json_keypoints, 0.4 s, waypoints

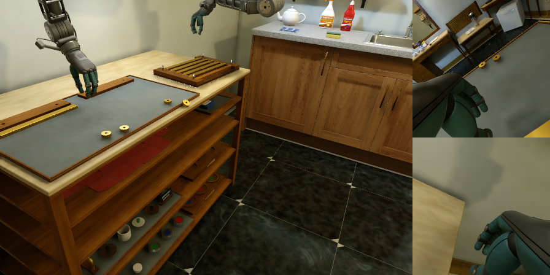R 364 -292 974, 0 0 -100, 100 0 0, 26, tips 15 27 124, 24 67 125, 6 67 125, -10 40 66. L 24 527 896, -1 0 -100, 96 27 -1, 27, tips 15 -26 124, 24 -68 125, 6 -68 125, -10 -40 66. Base. Camera -983 887 1295, 62 -60 -50, -67 -74 5
{"right": {"points": [363.7, -292.1, 1093.9, 341.2, -291.8, 973.8, 386.8, -291.8, 973.9], "thumb": [15.4, 26.6, 124.2], "index": [23.6, 66.8, 125.5], "middle": [6.0, 67.5, 125.0], "ring": [-10.1, 40.0, 66.2]}, "left": {"points": [25.4, 527.1, 1015.9, 46.9, 533.3, 895.6, 1.4, 520.3, 896.2], "thumb": [14.7, -25.7, 124.3], "index": [23.8, -68.1, 125.4], "middle": [6.3, -68.0, 125.5], "ring": [-9.9, -40.3, 65.9]}, "base": [0.0, 0.0, 0.000]}

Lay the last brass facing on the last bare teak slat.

{"right": {"points": [363.7, -292.1, 1093.8, 341.0, -291.8, 973.8, 387.0, -291.8, 973.9], "index": [23.7, 67.0, 125.5], "middle": [6.0, 66.8, 125.5], "ring": [-10.1, 39.9, 65.6]}, "left": {"points": [17.9, 684.0, 1002.2, 38.7, 691.2, 881.9, -6.7, 677.3, 882.6], "thumb": [14.8, -25.6, 124.3], "index": [23.8, -68.2, 125.4], "middle": [6.2, -68.0, 125.5], "ring": [-9.8, -40.3, 66.0]}, "base": [0.1, -0.1, 0.000]}
